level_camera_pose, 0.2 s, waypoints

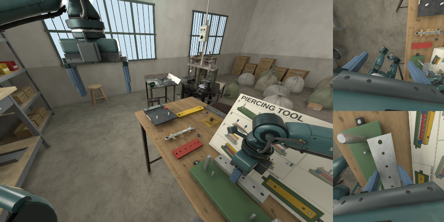R 253 391 213, 0 100 0, 86 0 51, 50. L -171 114 300, 0 100 1, 97 0 24, 110. Base. Camera 475, 0 53 85, 100 0 0
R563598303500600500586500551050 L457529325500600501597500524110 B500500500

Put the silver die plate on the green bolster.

R562597302500600500586500551040
